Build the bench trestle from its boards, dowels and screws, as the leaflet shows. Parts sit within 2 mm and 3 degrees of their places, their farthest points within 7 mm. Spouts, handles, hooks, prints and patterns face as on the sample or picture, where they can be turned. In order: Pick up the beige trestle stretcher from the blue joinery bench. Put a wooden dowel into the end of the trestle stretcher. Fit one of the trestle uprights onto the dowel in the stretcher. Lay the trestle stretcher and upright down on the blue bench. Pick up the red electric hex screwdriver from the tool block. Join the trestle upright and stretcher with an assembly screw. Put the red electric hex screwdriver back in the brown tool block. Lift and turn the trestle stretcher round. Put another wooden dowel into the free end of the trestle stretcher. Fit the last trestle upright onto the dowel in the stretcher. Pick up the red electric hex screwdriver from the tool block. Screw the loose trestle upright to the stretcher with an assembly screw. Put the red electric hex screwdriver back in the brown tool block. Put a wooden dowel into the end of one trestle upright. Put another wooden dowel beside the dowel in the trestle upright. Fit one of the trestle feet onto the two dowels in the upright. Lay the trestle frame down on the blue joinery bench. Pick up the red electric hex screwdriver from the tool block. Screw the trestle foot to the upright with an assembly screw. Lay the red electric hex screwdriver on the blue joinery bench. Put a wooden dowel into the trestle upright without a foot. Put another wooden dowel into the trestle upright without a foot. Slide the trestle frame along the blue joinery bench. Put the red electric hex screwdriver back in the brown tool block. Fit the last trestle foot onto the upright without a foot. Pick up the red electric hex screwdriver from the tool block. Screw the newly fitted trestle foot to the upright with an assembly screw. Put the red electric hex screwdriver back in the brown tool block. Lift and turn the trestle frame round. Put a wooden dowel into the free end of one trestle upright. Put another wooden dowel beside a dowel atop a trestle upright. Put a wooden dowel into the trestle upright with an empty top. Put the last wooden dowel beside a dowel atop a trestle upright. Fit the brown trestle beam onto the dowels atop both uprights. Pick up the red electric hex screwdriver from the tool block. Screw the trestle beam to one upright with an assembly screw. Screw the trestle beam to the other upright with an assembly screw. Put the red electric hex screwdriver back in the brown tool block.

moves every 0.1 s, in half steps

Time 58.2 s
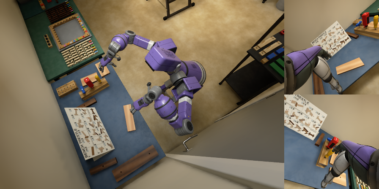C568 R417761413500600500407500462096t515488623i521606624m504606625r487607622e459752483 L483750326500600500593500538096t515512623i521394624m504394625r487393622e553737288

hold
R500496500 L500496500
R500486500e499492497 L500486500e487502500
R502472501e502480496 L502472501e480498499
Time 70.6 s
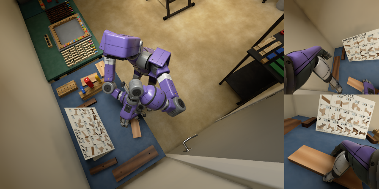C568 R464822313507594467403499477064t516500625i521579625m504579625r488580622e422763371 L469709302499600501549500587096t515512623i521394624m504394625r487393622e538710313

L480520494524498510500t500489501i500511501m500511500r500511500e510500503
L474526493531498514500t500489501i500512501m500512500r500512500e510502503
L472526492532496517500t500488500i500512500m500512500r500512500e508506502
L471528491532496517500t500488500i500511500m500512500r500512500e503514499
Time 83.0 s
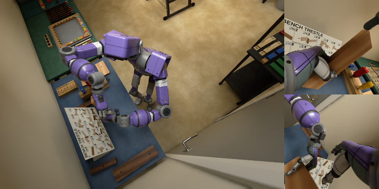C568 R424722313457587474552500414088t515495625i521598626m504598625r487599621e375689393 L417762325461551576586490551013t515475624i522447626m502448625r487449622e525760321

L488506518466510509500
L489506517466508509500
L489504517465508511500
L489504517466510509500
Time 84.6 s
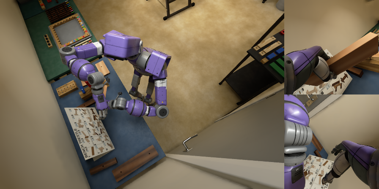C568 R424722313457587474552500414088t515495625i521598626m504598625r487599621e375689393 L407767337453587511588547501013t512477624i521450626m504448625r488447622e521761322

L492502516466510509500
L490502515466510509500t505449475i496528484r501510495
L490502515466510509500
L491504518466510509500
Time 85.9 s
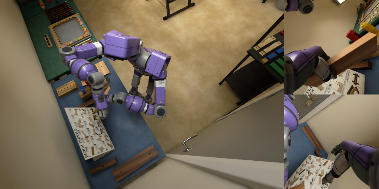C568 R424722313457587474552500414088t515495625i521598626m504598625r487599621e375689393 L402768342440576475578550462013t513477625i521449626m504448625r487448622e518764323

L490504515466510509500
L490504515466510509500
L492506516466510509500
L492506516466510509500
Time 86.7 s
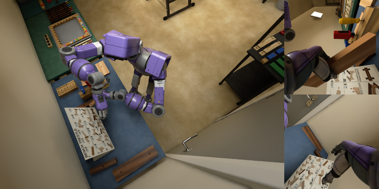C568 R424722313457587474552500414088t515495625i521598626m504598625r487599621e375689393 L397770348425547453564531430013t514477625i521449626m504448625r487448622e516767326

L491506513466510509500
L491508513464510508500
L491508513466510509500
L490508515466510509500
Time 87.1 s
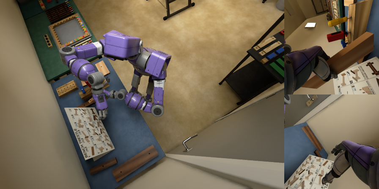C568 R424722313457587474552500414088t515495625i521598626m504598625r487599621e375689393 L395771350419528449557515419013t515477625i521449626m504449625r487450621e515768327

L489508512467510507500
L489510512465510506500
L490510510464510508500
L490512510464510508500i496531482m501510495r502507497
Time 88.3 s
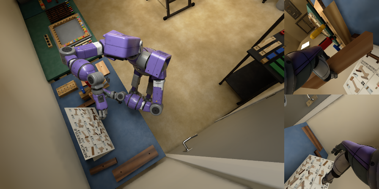C568 R424722313457587474552500414088t515495625i521598626m504598625r487599621e375689393 L391777355411496454546483413013t515477625i521449626m505449625r488450621e514772330

L500510504512494502500
L499512506516494504500
L499510506513494505500
L501506503508496502500
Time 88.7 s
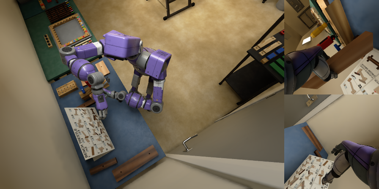C568 R424722313457587474552500414088t515495625i521598626m504598625r487599621e375689393 L391780356413499450550493414013t516477625i521449626m505449625r488450621e515778336

L500502500
hold
hold
L500518500
L500534500
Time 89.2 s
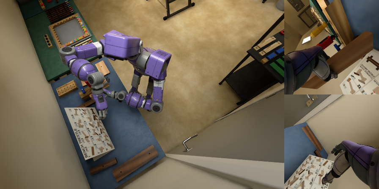C568 R424722313457587474552500414088t515495625i521598626m504598625r487599621e375689393 L391781356414499450550493414013t515477625i521449626m505449625r488450621e515780338

L500542500501502498500
L500536500
L500528500
L499518502
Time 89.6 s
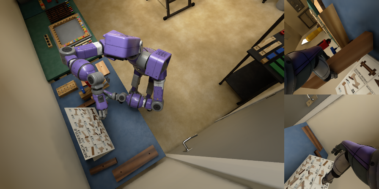C568 R424722313457587474552500414088t515495625i521598626m504598625r487599621e375689393 L390789356413500450549493413013t516477625i521449626m505449625r488450621e516783342

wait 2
L501504498
hold
Lt506449474r501506497
Rt500499500i500501500m500494500r500498500
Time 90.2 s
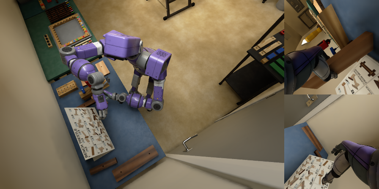C568 R424722313457587474552500414088t515495625i521598626m504598625r487599621e375689393 L390790356413500451549493413013t515477625i521449626m505449625r488450621e516783342

Rt500497499i498504499m500475493r500482499
Rt500495499i496506499m501453473r501453483
Rt500494499i495506499m502455457r502446458
Rm501473461r503464451
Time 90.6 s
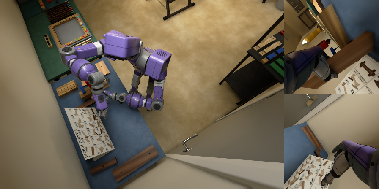C568 R424722313457587474552500414074t515490624i518605624m505552600r488553604e375689393 L390790356413499451549493413013t515477625i521449626m505449625r488449621e516783342

Rm501492476r502487466
Rm501498491
Rm500499496r500499494
Rr500500496
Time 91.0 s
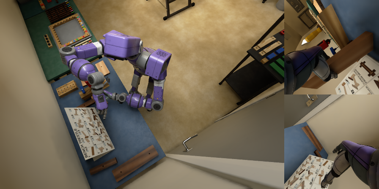C568 R424722313457587474552500414071t515488623i516604624m506544576r490540569e375689393 L390790356413499451549493413013t515477625i521449626m505449625r488449621e516783342

hold
hold
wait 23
Lt507449473m499509495
hold
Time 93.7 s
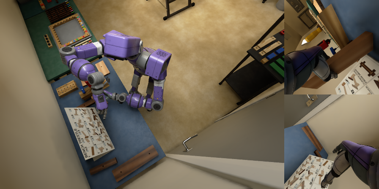C568 R424722313457587474552500414071t515488623i516604624m506543575r490540567e375689393 L390790356413500450549493413013t515477624i521449626m504448625r488449621e516783342

hold
Lt507449474m501508496
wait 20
Lr501505498
hold
Re504492502
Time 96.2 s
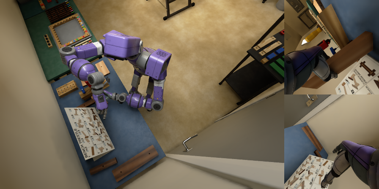C568 R424722313457587474552500414071t515488623i516604624m506543575r490540567e375689393 L390790356413499450549493413013t516477624i521448626m504448625r488449622e516783342

Re507472513
Re512456520
Re516448525
R500500500e521446525
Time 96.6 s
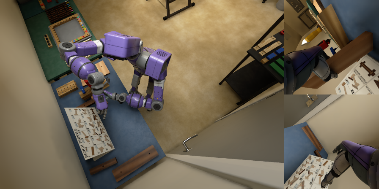C568 R424722313457586474552500414071t515488623i516604624m506543575r490540567e377681397 L390790356413499451549493413013t516477624i521448626m504448625r488449622e516783342

Re525446525
Re530446525
Re523462517
hold
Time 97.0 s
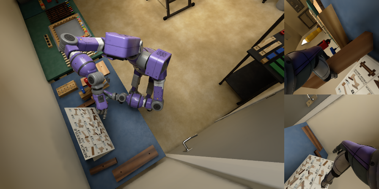C568 R424722313457586474552500414071t515488623i516604624m506543575r490540567e382670402 L390790356413499451549493413013t516477624i521448626m504448625r488449622e516783342

hold
hold
hold
hold
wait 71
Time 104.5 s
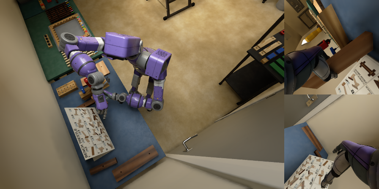C568 R424722313457587474552500414071t515488623i516604624m506543575r490540567e383670402 L390790356413499450549493413013t516477624i521448626m504448625r488449622e516783343

R504502502500502496500
R510506503503502486500
R520512504504502475500
R530516507505504464500
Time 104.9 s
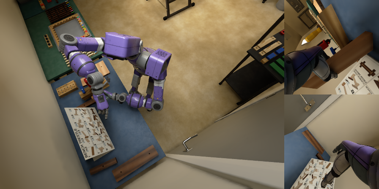C568 R427723314468592477550495414071t515488623i516604624m506543575r490540567e381672401 L390790356413499450549493413013t516477624i521448626m504448625r488449622e516783343

R539516512508506455500
R545512513512508443500 Lt506449473r500504498
R551506516515510433500
R550498517518512423500e456566502
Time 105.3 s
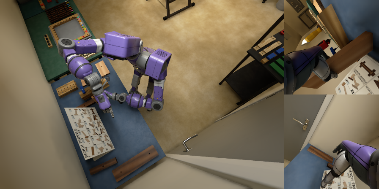C568 R439726317510599486539484409071t515488623i516604624m506543575r490540567e375680401 L390790356413500451549493413013t515476624i521448626m504448625r488449622e516783343

R547484518521516414500e453574507
R537470515525520407500e453582511
R523454512529524402500e457582518
R502444508533526395500e458586528
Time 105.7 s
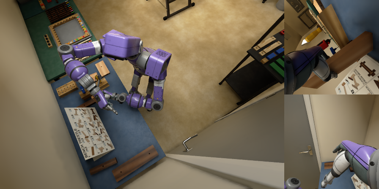C568 R448717321571571496511484402071t515488623i516604624m506543575r490540567e366696403 L390790356413500451549493413013t515476624i521448626m504448625r487448622e516783342

R478434504536528390500e460590537
R446430499538530386500e465592545
R415430493541532384500e471590555
R386440489541532384500e477582565
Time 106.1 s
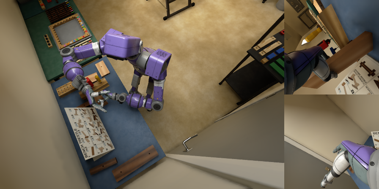C568 R436699320599497486486515402071t515488623i516604624m506543575r490540567e358715413 L390790356413500451549493413013t515476624i521448626m504448625r487448622e516783342

R358458490542532382500e483576570
R334476493543534380500e487572579
R316496502540536383500
R310516512535536387500
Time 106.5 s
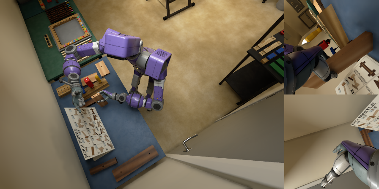C568 R398693318558433453494554416071t515488623i516604624m506543575r490540567e355729429 L390790356413500451549493413013t515476624i521448626m504448625r487448622e516783342

R311538524531536390500
R313556537529538391500
R323570548525540398500
R341578561521540405500
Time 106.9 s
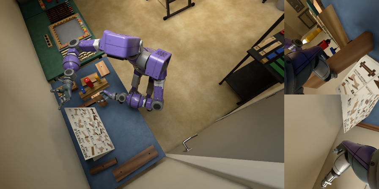C568 R356705326484428432520565427071t515488623i516604624m506543575r490540567e357733448 L390790356413500451549493413013t515476624i521448626m504448625r487448622e516783342

R360580568518542410500e513486570
R378582571515542417500e513480561
R403578571512540427500e511472551
R421572571511540433500e511466544
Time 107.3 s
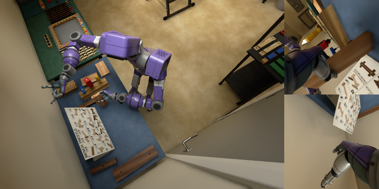C568 R330723342430462440534556425071t515488623i516604624m506543575r490540567e360728461 L390790356413500451549493413013t515476624i521448626m504448625r487448622e516783342

R439564567509536441500e510464532
R450558564508536447500 Lt506450474i496533481r501505498
R463552557507534454500
R476542549506530463500
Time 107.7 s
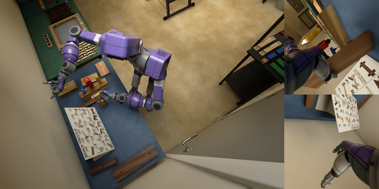C568 R320736356409495460533547418071t515488623i516604624m506543575r490540567e361720467 L390790356413500451549493413013t515476624i521448626m504448625r488448622e516783342

R485538542505526469500e503468511
R490530536504522475500
R494524528504518480500
R496516520502514483500e502482501
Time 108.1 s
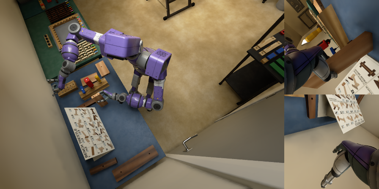C568 R318743364404513474529544415071t515488623i516604624m506543575r490540567e362714468 L390790356413500450549493413013t515476624i521448626m504448625r488448622e516783343

R498512512501508489500e502486501
R499508506501504494500e501490498
R499500502501502498500e500498500
hold
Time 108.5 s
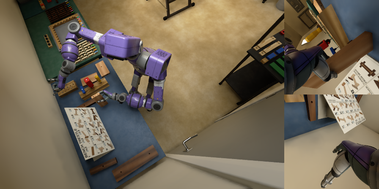C568 R318744365404517477528543414071t515488623i516604624m506543575r490540567e362712468 L390790356413500451549493413013t515476624i521448626m504448625r488448622e516783342

hold
hold
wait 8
R495514504497506489500t500505501i500499500
R490528510494512477500t500510501i499493501
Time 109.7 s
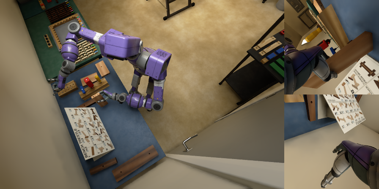C568 R317745366404519478528542414069t515489623i516603625m506543575r490540567e362713468 L390790356413500451549493413013t515476624i521448626m504448625r488448622e516783342

R488536514493516471500t500515501i500489501
R488536514494516469500t500513500i500491500
R486536513494518469500t500512500
R486538513492518468500t500512500i500493499
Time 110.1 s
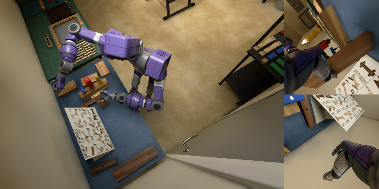C568 R315754369409539489525531408046t515506624i515590626m506543575r490540567e362715468 L390790356413500451549493413013t515476624i521448626m504448625r488448622e516783342

R485538515492518468500t500514500i500490499
R485538515492518468500t500512500i500489500
R487536516494516469500t500509500i500488500
R485538515495516468500t500508500i500488500
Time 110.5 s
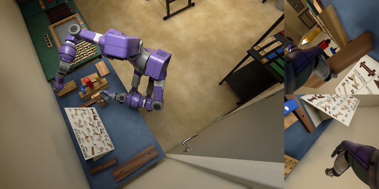C568 R313761372417556496520522404027t515519624i515580625m506543575r490540567e362717468 L390790356413500451549493413013t515476624i521448626m504448625r488448622e516783342

R484538517492518468500t500508500i500488500
R485538515492518468500t500509500i500488500
R485538515494516469500t500506498i500492498m500500499r500500499
R485538515494516469500t499500500i500498500m500501500
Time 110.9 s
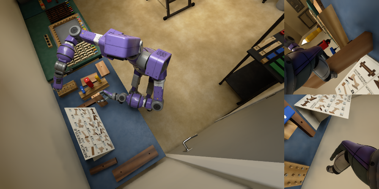C568 R310771376435576502510512401009t515530624i516564625m506543574r490540566e361720467 L390790356413500451549493413013t515476624i521448626m504448625r488448622e516783342

R483538516492518468500t500500499i500498500
R483538516492518468500t501512497i502487497m500500498r500501498
R483538516494518469500t500500501i499499500m500499500r500500501
R484540517494516469500t500503500i500497499m500499500r500500501
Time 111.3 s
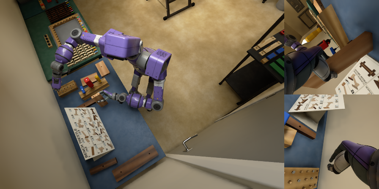C568 R307780380455589505499505400000t516536623i517556623m506543573r490540565e361727466 L390790356413500451549493413013t515476624i521448626m504448625r488448622e516783342

R484540517494516469500t501511496i502489496m500500498r500500499
R482540517494518469500t500498501i500503501m500501500r500501500
R482540517492518468500i499507502r500500501
R484538517491516470500i498510503m500500502r500500501
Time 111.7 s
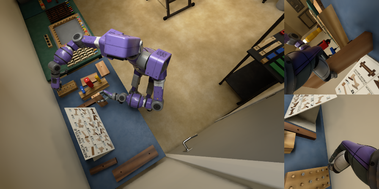C568 R304789383478597504487501401002t515534624i516558624m506544573r490541566e361735463 L390790356413500451549493413013t515476624i521448626m504448625r488448622e516783342

R484540517494518469500
R484542517495516470500t500499500
R488542510495512479500
R493538505497506489500
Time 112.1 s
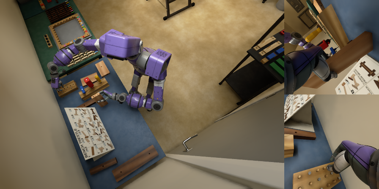C568 R302798386499600500476500403006t515531625i516562625m506543575r490540566e362743458 L390790356413500451549493413013t515476624i521448626m504448625r488448622e516783342

R498524504
hold
hold
hold
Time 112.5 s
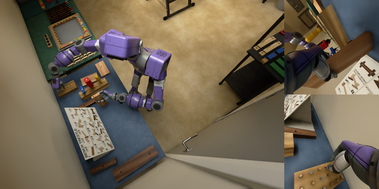C568 R302801387500600500476500403007t515531624i516562625m506543575r490540566e362745457 L390790356413500450549493413013t515476624i521448626m504448625r488448622e516783342

R496518498500502500500
R494534499
R494538499
R496534498502500501500
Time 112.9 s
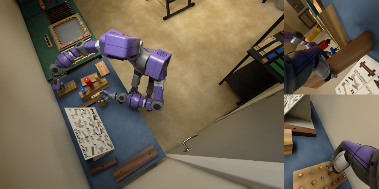C568 R301806387500600500475500403007t515531624i516562625m506543575r490540566e362748455 L390790356413500450549493413013t515476624i521448626m504448625r488448622e516783342

R498530499
R498524499
R497512501 Lt507450474i496534480m501510495
R500504500
